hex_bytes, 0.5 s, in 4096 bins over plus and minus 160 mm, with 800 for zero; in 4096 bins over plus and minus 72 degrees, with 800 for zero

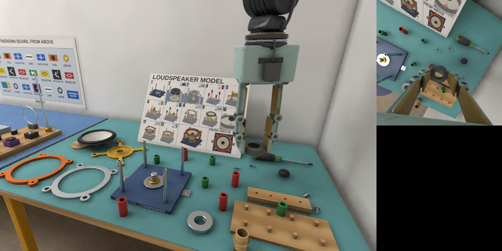R 180 233 492, 3 100 1, 100 -4 4, 56. Camera 375, 1 36 93, 100 -2 0

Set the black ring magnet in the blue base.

80D0CB79180680A75BB2F
